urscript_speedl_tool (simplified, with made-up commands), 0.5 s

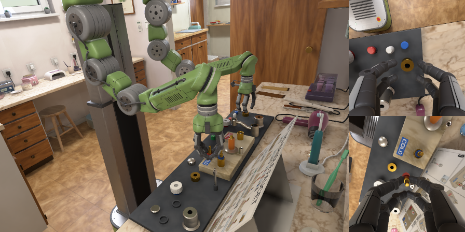R 70 449 628, 1 100 0, 99 -1 -16, 6, tips 18 -11 145, 18 11 146, -18 4 146, -18 -5 145. L 330 535 1129, 0 100 0, 70 0 71, 41, tips 19 29 146, 18 -28 147, -18 -28 146, -18 29 146. Base. Camera 593, -4 43 90, 99 10 0

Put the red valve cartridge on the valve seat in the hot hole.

right: speedl(in_tool([0.194, 0.103, -0.024, 0.00, 0.00, -0.07]), a=5)
right: rq_move(255)
right: set_thumb([0.000, 0.000, 0.000])
right: set_index([0.000, 0.000, 0.000])
right: set_middle([0.000, 0.000, 0.000])
right: set_ring([0.000, 0.000, 0.000])
left: speedl(in_tool([0.000, 0.001, 0.000, 0.00, 0.00, 0.00]), a=5)
left: rq_move(170)
left: set_thumb([0.000, 0.000, 0.000])
left: set_index([0.000, 0.000, 0.000])
left: set_middle([0.000, 0.000, 0.000])
left: set_ring([0.000, 0.000, 0.000])
set_base([0.000, 0.000, 0.000])
